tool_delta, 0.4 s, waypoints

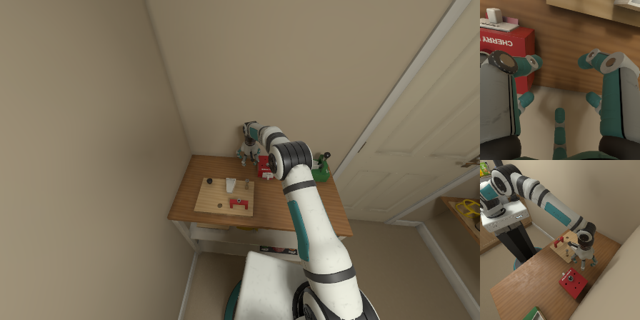R 57 752 701, 0 99 12, -67 -9 74, 87, tips 0 -51 146, 49 -16 146, 30 42 146, -30 41 146, -49 -16 147. Base. Camera 887, 0 74 67, 100 0 0

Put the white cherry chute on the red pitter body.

R637495503489489516501t500500500i501499500m501501500r499501500l499500500 B500500500
